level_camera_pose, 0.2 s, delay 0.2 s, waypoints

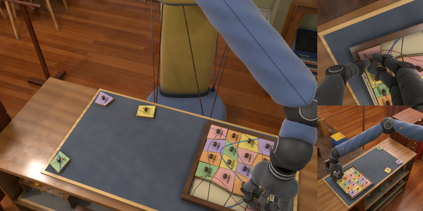R 283 796 363, 0 100 0, -74 0 68, 0, tips 0 -11 176, 15 14 178, -15 4 175. Base. Camera 1646, 0 74 68, 100 0 0
R571699341500600500426500568000t500500500i500500500m500500500 B500500500

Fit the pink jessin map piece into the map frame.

R571699341500600500427500568002t500497500i500503500m500503500
